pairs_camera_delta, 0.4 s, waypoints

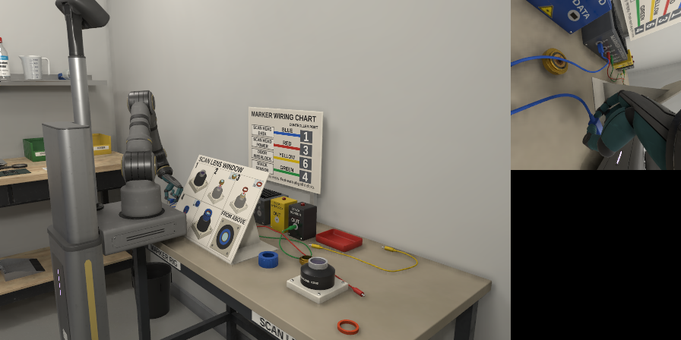R -340 133 1655, -15 97 -18, 94 8 -34, 4, tips 15 27 91, 16 49 92, 5 38 52. Base. Camera 531, 0 -98 -21

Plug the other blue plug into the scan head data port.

position x=+105 y=-17 z=+47 rotation rx=+2.0 ry=-29.4 rz=+10.5 grip=-4 thumb thumb_x=+3 thumb_y=+20 thumb_z=-12 index index_x=+4 index_y=-18 index_z=-13 middle middle_x=+0 middle_y=+0 middle_z=+1 | base forward=+0 left=+0 turn_left=+0.0
